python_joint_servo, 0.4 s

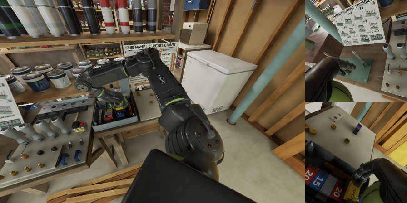R joints 112 44 -123 87 98 -110 171, 457 -370 940, 4 -5 -100, -69 -72 1, 34, tips 14 23 124, 24 72 125, 6 72 125, -11 43 56, -22 42 51. L joints 102 30 -68 84 67 -96 49, 574 138 1146, 0 0 -100, -100 0 0, 96, tips 15 12 123, 21 -106 124, 4 -106 125, -13 -107 122, -28 -104 102. Torso joints 377. Base. Head -61 40. Camera 65 -75 1355, 37 -67 -64, -88 -48 0
right.servo_j([1.947, 0.760, -2.155, 1.519, 1.703, -1.913, 2.992])
right.gripper.move(0.034)
right.move_thumb(0.014, 0.023, 0.124)
right.move_index(0.024, 0.072, 0.125)
right.move_middle(0.006, 0.072, 0.125)
right.move_ring(-0.011, 0.043, 0.056)
right.move_little(-0.022, 0.042, 0.051)
left.servo_j([1.773, 0.522, -1.181, 1.474, 1.174, -1.680, 0.855])
left.gripper.move(0.096)
left.move_thumb(0.015, 0.012, 0.123)
left.move_index(0.021, -0.106, 0.124)
left.move_middle(0.004, -0.106, 0.125)
left.move_ring(-0.013, -0.107, 0.122)
left.move_little(-0.028, -0.104, 0.102)
torso.move(0.377)
base.move(0.000, 0.000, 0.000)
head.move(-1.066, 0.697)

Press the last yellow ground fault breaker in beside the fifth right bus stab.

right.servo_j([1.996, 0.726, -2.267, 1.538, 1.757, -1.834, 3.007])
right.gripper.move(0.019)
right.move_thumb(0.019, 0.055, 0.113)
right.move_index(0.022, 0.055, 0.120)
right.move_middle(0.006, 0.056, 0.120)
right.move_ring(-0.011, 0.043, 0.055)
left.servo_j([1.772, 0.523, -1.181, 1.476, 1.173, -1.679, 0.857])
